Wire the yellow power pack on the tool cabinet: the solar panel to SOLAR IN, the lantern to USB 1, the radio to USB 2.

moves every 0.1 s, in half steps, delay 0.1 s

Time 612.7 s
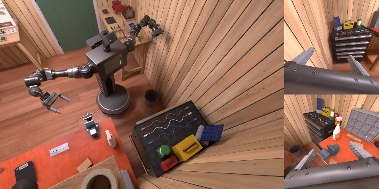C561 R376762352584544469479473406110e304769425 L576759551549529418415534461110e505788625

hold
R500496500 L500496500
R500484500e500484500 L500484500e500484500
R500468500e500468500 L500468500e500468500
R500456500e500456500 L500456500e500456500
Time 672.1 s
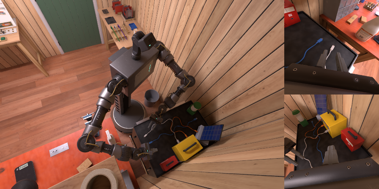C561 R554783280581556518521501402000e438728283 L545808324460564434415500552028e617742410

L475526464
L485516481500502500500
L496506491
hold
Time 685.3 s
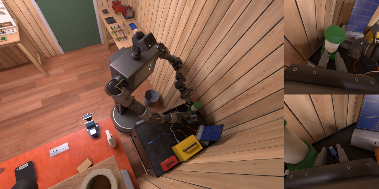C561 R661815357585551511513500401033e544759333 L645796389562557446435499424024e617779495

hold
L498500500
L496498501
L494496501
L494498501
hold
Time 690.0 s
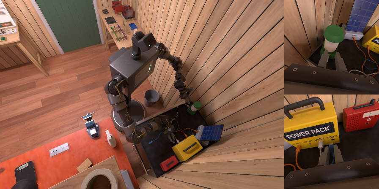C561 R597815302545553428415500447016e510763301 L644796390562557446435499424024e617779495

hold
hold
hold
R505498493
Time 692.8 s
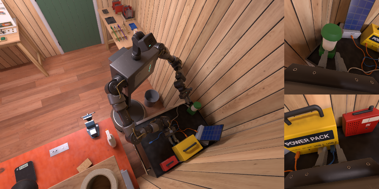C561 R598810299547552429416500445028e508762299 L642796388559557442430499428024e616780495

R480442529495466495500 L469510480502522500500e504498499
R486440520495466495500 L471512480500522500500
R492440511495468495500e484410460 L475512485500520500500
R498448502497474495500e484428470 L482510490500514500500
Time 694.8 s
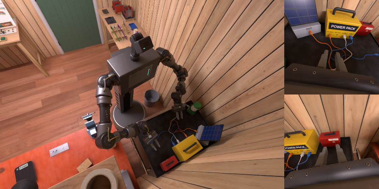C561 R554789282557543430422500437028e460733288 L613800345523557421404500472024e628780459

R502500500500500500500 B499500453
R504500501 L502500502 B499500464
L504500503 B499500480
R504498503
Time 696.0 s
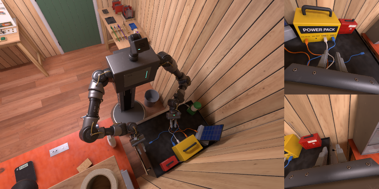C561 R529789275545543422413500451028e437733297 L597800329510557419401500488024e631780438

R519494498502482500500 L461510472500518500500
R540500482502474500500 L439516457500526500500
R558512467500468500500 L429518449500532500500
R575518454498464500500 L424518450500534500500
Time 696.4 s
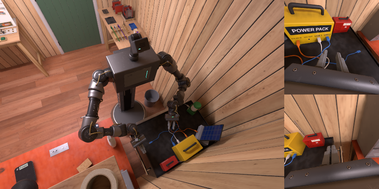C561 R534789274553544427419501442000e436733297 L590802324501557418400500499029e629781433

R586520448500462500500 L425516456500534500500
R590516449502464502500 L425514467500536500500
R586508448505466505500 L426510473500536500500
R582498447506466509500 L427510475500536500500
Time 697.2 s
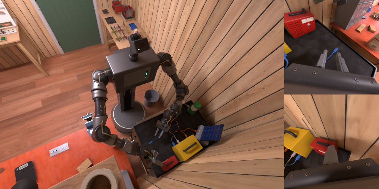C561 R567792253576553463456500410000e460728296 L560809308461557428412500547029e621781411

R546526473507474516500 L460530467502528500500
R529534485504480511500 L473522474502520500500
R516530493501486506500 L481514484500514500500
R507518497 L491506494
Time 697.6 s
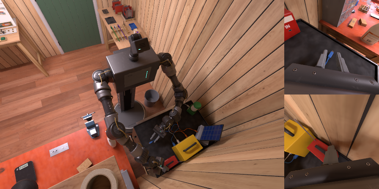C561 R577796247575563480473501404000e481729302 L552815301448558437423500564029e616779401

R502504500498498502500
R500500502
R500500500500500500500 L500500500
hold
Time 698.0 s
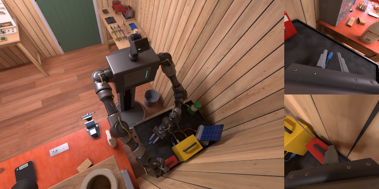C561 R578799247574564482477500403000e485732304 L550815301446557438425500566029e615779399

hold
hold
L498508500498506502500
L496518497495514503500
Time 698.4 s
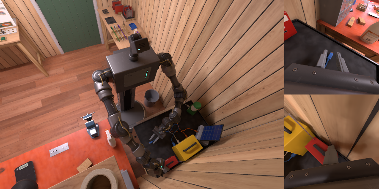C561 R578799247574564482477500403000e485732305 L550816300446557438425500566029e615779399

L495532493495516505500
L493538493495514505500
L495530495497508504500
L498514500
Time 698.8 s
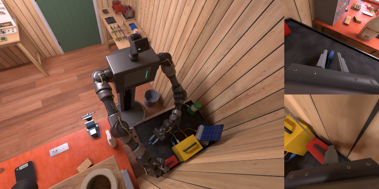C561 R578799247574564482476500403000e485732305 L549821299438554442432500573029e613779398

L500506502
hold
hold
L500504502500500498472
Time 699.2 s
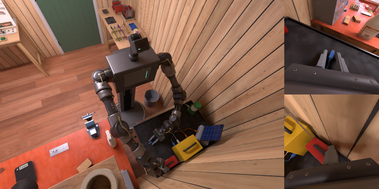C561 R578799247575564482476500403000e485732305 L549823299437553442432500574028e613779397

hold
hold
hold
hold
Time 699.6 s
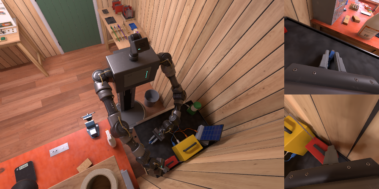C561 R578798247575564482476500403000e485732305 L549823300437553443433500574012e613779398

hold
R500502498 L503502496
R498508500 L503484496500494500500
R498514500 L501464496500486500500
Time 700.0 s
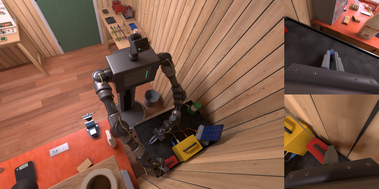C561 R578799247574564482476500403000e485732305 L549823299437553443433500574012e613779398

R498516502 L497446493500476500500
R497514504 L498442491500468500500e493516517
R498514502 L500444490500462500500
R498518502 L503448486500460500500
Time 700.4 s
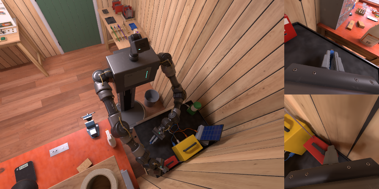C561 R578802247575564482477500403000e485734305 L549814298447553434422500563012e613781400

R498526500 L508458479500462500500
R498532500 L513468474500462500500
R498540500 L518480469500460500500
R498546502 L524492462500460500500
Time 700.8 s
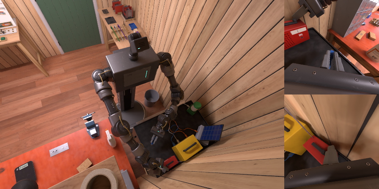C561 R578802247576562481476499403000e486736306 L550804295468553422408500538012e609784401

R497548504 L532506453500460500500
L539520447500462500500
L546530442500460500500
L549534440500460500500
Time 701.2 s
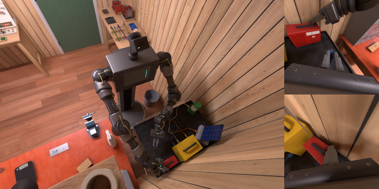C561 R578802247577561480477498403000e487737307 L556803288490553416401500511012e603786398

L543528447500460500500
L540522455500460498500
L535526458502460498500
L529530457502462500500
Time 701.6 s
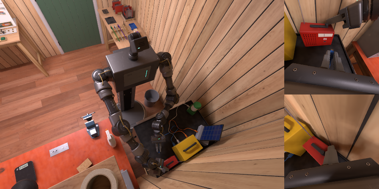C561 R578802246577561480476498403000e487737307 L564808279514553416401500483012e596784390

L526532454500462500500
L525532458500466498500
L519526465500474498500
L515518476500484498500
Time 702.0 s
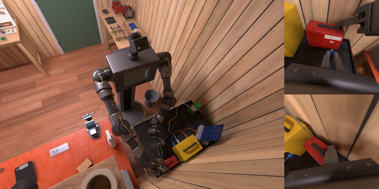C561 R578802246577561480476498403000e487737307 L569814272536553423409500458012e585779380

hold
hold
hold
L504508491
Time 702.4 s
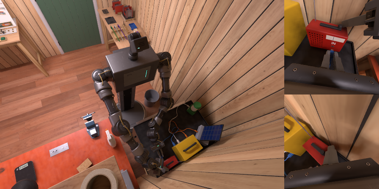C561 R578802246577561480476498403000e487737307 L571815270542552426413500451012e581778377

hold
hold
hold
hold
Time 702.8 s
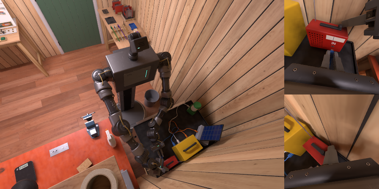C561 R578802246577561480477499403000e487737307 L571815270542552426413500451012e581778377

L504508489
L505510487
L505510485
hold
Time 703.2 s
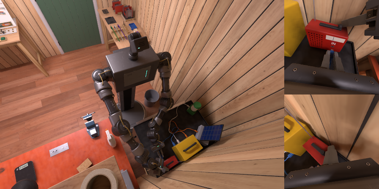C561 R578802246577561480476498403000e487737307 L571816269542552426413500451012e580778377

L504508491
hold
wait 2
L509508485
L515510478
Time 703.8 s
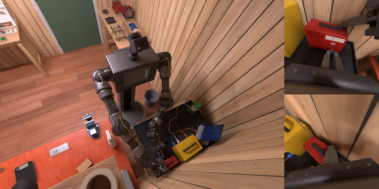C561 R578802246577561480477498403000e487737307 L571816268541552426413500452012e580777377

L513508478
L510506480
L510506480
L513506478
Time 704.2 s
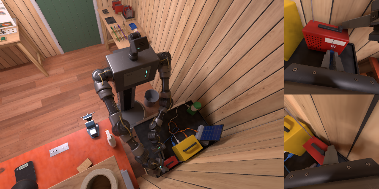C561 R578802247577561480476498403000e487737307 L573816266542553426413501452012e579776376

L513506474
L516508471
L516508473
L510508480
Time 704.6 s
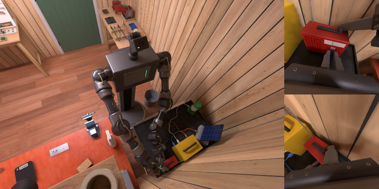C561 R578802247577561480477498403000e487738307 L574816264542553426413501451012e578775374

L507508487
L503508495
L503506496
hold
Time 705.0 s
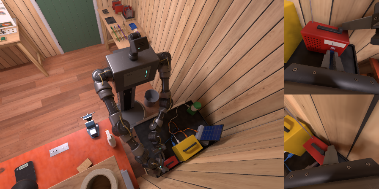C561 R578802246577561480476499403000e487737307 L574816264542553426413500451012e578775375

hold
L503506495500500500512
Le495506503
hold
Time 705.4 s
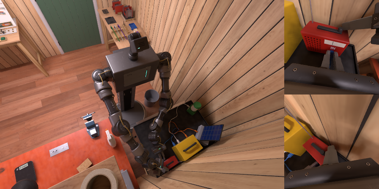C561 R578802246577561480476499403000e487737307 L574816264541552425412500452012e579775375

hold
hold
hold
hold
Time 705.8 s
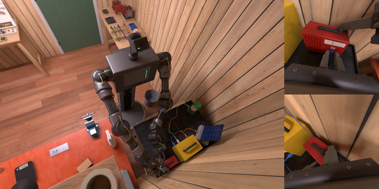C561 R578802246577561480476499403000e487737307 L574816264541552425412500452023e578776375

L504508493
R497546505 L502506492
R495530505 L498490500
R493506505 L495472507502502502500
R489472504 L489452516502510502500
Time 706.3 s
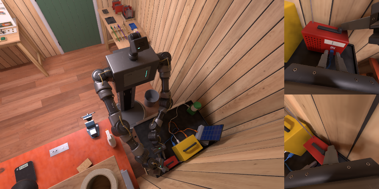C561 R578802247577561481477499403000e486736306 L573815265541552425413500452024e579776376

R481434502502500502500 L480436529500518500500
R465408503 L469424543498522500500
R447408508500498498528 L462424549498522500500
R440414506500498498500e420428474 L460430549500522500500
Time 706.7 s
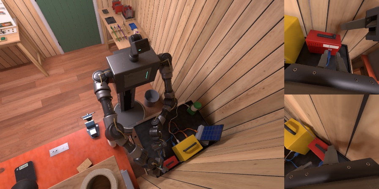C561 R574791247575563481476500403000e475725299 L569803270533553422408500461024e590778380

R440424502501498496500e420436480 L462438545500522500500
R455442501 L472454537500518500500
R469456502500498498500 L480466527500514500500
R485472505 L491482515
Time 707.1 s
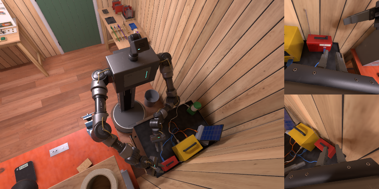C561 R562775248577562482477500403028e459712295 L562790280521552417403500475024e596779385

L497494505
hold
hold
hold
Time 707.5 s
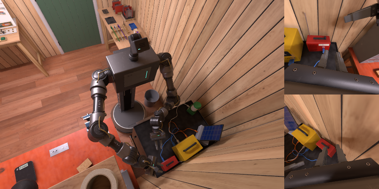C561 R560771249577561482477500403028e456709295 L560787282518552417402500478024e597780386

hold
L500500502
L499498506
L498496508
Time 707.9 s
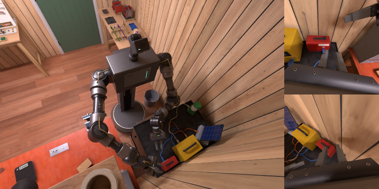C561 R560772248577561482478500403028e456709295 L560787282518552417402500478024e597780386

L496496507
hold
hold
hold
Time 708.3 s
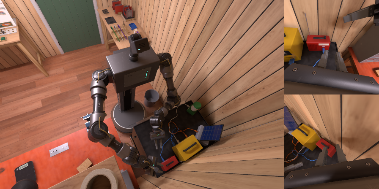C561 R560772248577561482478500403028e456709295 L560787283518552417402500478024e597779386

R500500500
hold
hold
hold
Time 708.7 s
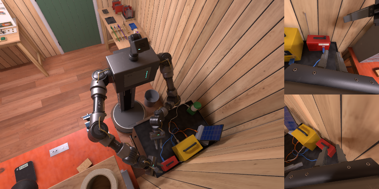C561 R560772248577561482478500403028e456709295 L560787283518552417402500478024e597779386

hold
hold
hold
hold
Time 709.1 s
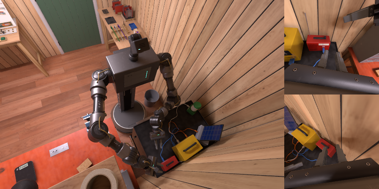C561 R560772248577561482478500403028e456709295 L560787283518552417402500478024e597779386

done
